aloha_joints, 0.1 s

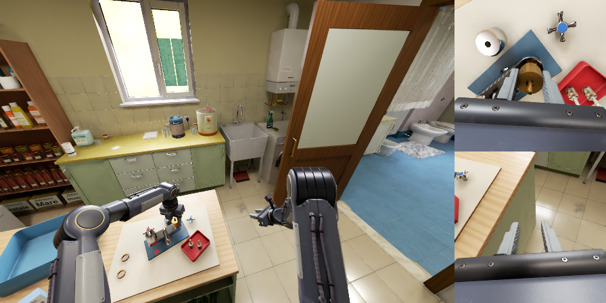R joints -9 47 -38 109 -73 -45 34, 561 -225 139, 64 43 -64, 56 -83 0, 34. L joints 16 64 32 68 -55 66 -168, 602 191 93, 0 0 -100, -30 -95 0, 36. Torso joints 522. Base. Camera 64 -12 822, 85 -12 -51, -13 -99 0
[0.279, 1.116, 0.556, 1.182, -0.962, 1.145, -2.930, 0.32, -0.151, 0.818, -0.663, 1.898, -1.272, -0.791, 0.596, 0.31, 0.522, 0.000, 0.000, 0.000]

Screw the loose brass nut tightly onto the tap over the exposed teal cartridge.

[0.279, 1.116, 0.556, 1.181, -0.962, 1.146, -2.931, 0.45, -0.151, 0.818, -0.664, 1.899, -1.272, -0.791, 0.595, 0.31, 0.522, 0.000, 0.000, 0.000]
